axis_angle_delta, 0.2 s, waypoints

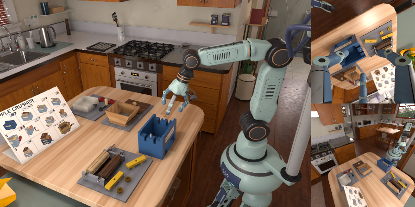R 358 -174 1262, 29 -13 -95, 92 -23 31, 80, tips 0 -48 147, 41 24 147, -41 24 146. Base. Camera 823 680 1845, -36 -79 -50, -91 42 -1

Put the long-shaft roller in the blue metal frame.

position: 0.1 0.1 0.0; rotation: -0.80 0.56 -0.23 0.2; gripper: 8.0; thumb: 0.0 0.0 0.0; index: 0.0 0.0 0.0; middle: 0.0 0.0 0.1
base: 3.1 2.4 -7.1
